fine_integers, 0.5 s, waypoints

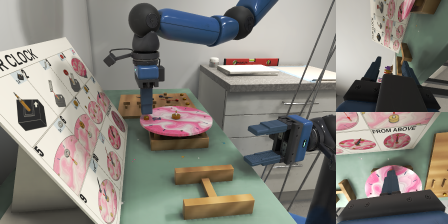R 595 84 936, 0 -1 -100, 17 -99 1, 0. L 368 263 920, 96 28 0, 0 0 -100, 60. Base. Camera 574 682 1157, -6 -93 -36, -100 6 1
59469,8402,93556,31211,2691,-76,0,36809,26301,92027,-13305,9975,-9993,5965,0,0,0

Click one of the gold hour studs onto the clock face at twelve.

59551,8603,93303,31248,2697,5,0,36787,26256,92051,-13297,9977,-9995,5965,15,8,2
